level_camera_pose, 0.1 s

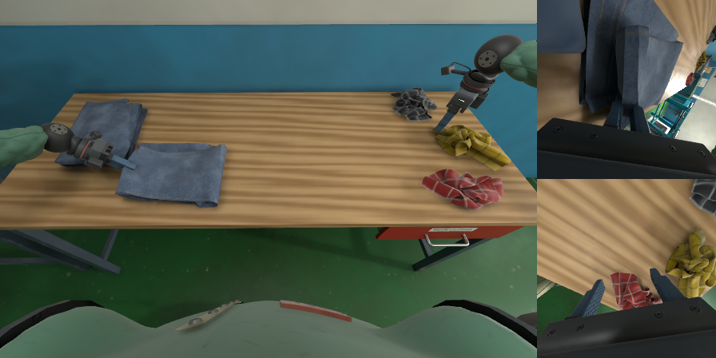R 573 492 578, 0 100 0, 71 0 71, 79. L -482 625 489, 73 69 0, 69 -73 0, 12. Base. Head 0 54. Camera 1495, 0 82 58, 100 0 0
R643623395500600500571500571079 L380656372573569500569427500012 B500500500 E500500

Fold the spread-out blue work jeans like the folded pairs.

R643623394500600500571500571079 L378657372573569500569427500007 E501500
